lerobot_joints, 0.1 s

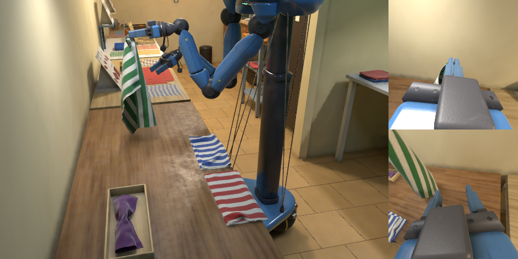R joints 20 -6 137 41 -77 -33, 513 -220 1078, 83 38 -41, 42 -91 0, 60. L joints -24 31 130 -24 -78 8, 629 67 1321, 99 -1 -10, -1 -100 0, 2. Torso joints 688. Base. Camera 649 1578 1540, -17 -89 -42, -98 20 -2
{"right_j1.pos": 19.7, "right_j2.pos": -5.7, "right_j3.pos": 137.2, "right_j4.pos": 40.7, "right_j5.pos": -77.3, "right_j6.pos": -32.5, "right_grip.pos": 63, "left_j1.pos": -24.2, "left_j2.pos": 30.5, "left_j3.pos": 129.8, "left_j4.pos": -24.0, "left_j5.pos": -77.8, "left_j6.pos": 8.0, "left_grip.pos": 2, "t1.pos": 687.6, "forward.pos": 0.0, "left.pos": 0.0, "turn_left.pos": 0.0}

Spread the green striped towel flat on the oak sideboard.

{"right_j1.pos": 19.7, "right_j2.pos": -5.7, "right_j3.pos": 137.2, "right_j4.pos": 40.7, "right_j5.pos": -77.3, "right_j6.pos": -32.5, "right_grip.pos": 63, "left_j1.pos": -24.1, "left_j2.pos": 30.5, "left_j3.pos": 129.8, "left_j4.pos": -24.0, "left_j5.pos": -77.8, "left_j6.pos": 7.9, "left_grip.pos": 0, "t1.pos": 687.7, "forward.pos": -0.1, "left.pos": -0.1, "turn_left.pos": 0.0}
